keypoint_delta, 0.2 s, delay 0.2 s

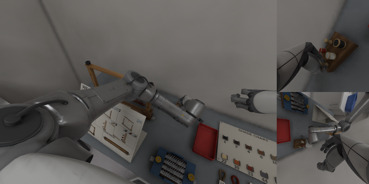R 388 333 271, 29 57 77, -94 33 12, 45, tips 14 20 134, 25 81 136, 7 82 135, -11 44 71. L 272 690 482, -41 87 28, -57 -1 -82, 1, tips 17 -38 134, 17 -63 136, 7 -47 74, -11 -43 65. Base. Head 27 48. Camera 736, 0 74 67, 100 0 0

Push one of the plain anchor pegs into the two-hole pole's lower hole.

R500500500496501500504499499t500500500i500500500r500500499 L499487500503500503498500495t500492498i501508498m500500496r500499496 B500500500 E500500
